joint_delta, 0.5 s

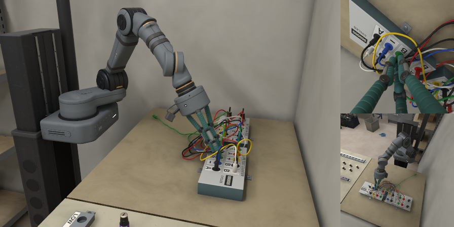R joints -55 89 27 101 20 30 -141, 604 -109 894, 51 -11 -85, -83 19 -52, 8. Torso joints 640. Base. Camera 668 -973 1340, -23 90 -36, 97 24 1

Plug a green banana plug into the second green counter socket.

R516483495495468523521492 T499 B500500500
